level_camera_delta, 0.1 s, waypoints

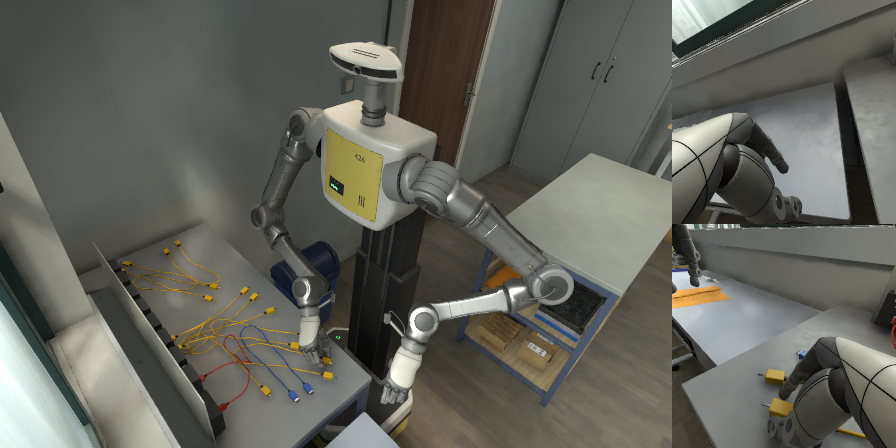R 19 1129 775, 46 87 -18, -36 0 -93, 12, tips 15 31 134, 16 72 136, 7 47 80, -11 43 72. L 181 1028 611, -17 98 5, 30 0 95, 18, tips 15 -27 135, 16 -75 136, 7 -47 80, -11 -43 72. Base. Camera 1146, 3 61 79, 100 -4 0

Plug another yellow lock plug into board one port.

R500500500500499499496t500503501i500494500m500500499r500500500 L500500500500500500501t500500500i500500500m500500500r500500500 B500499500
